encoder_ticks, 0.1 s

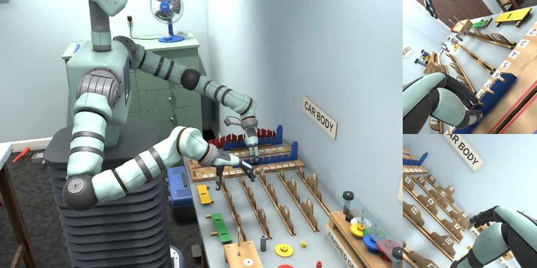R joints -10 56 15 128 67 -72 39, 404 -392 147, 21 2 -98, 98 8 21, 81, tips 13 -10 103, 18 89 104, 3 90 105. L joints 65 18 -63 61 101 -55 -32, 522 -65 30, 9 -5 -99, -5 100 -5, 10, tips 13 -28 104, 18 -50 105, 4 -51 105. Torso joints 286. Base. Camera 265 -1309 751, 5 90 -43, 100 -8 -5
1938,2683,2215,3507,2813,1225,2496,81,13,-10,103,18,89,104,3,90,105,2784,2253,1326,2747,3198,1417,1682,10,13,-28,104,18,-50,105,4,-51,105,286,0,0,2048

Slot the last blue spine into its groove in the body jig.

1938,2683,2215,3507,2812,1226,2496,81,13,-10,103,18,89,104,3,90,105,2800,2281,1322,2791,3198,1396,1726,13,13,-27,104,18,-51,105,4,-52,105,286,0,0,2048
